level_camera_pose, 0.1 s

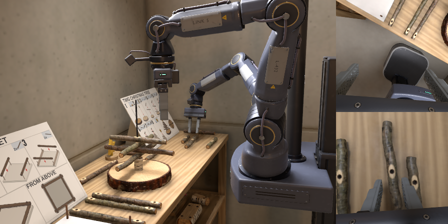R 124 474 1809, -13 93 -34, -93 0 36, 31. L -18 192 959, 0 100 0, -4 0 100, 110. Base. Camera 535, 0 20 98, 100 2 0
R531619702487593466407500536031 L496548490500600500496500600110 B500500500

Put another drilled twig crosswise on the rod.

R531620702487593466406500535031
